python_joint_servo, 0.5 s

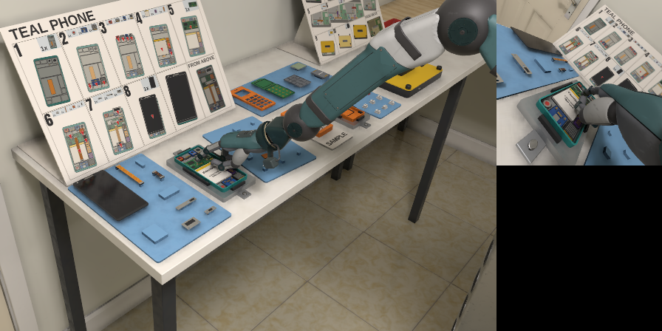R joints 89 61 82 -12 1, 88 -708 804, 1 -21 -98, 0 -98 21, 0, tips 33 78 95, 28 120 117, 6 41 64. Torso joints 629. Base. Camera 920 -237 1507, -73 -37 -58, -49 87 7
arm.servo_j([1.552, 1.066, 1.434, -0.210, 0.017])
arm.gripper.move(0.000)
arm.move_thumb(0.033, 0.078, 0.095)
arm.move_index(0.028, 0.120, 0.117)
arm.move_middle(0.006, 0.041, 0.064)
torso.move(0.629)
base.move(0.000, 0.000, 0.000)

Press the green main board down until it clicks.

arm.servo_j([1.556, 1.016, 1.390, -0.034, 0.003])
arm.move_thumb(0.033, 0.079, 0.095)
arm.move_index(0.030, 0.097, 0.125)
arm.move_middle(0.006, 0.040, 0.065)
base.move(0.000, 0.000, 0.001)
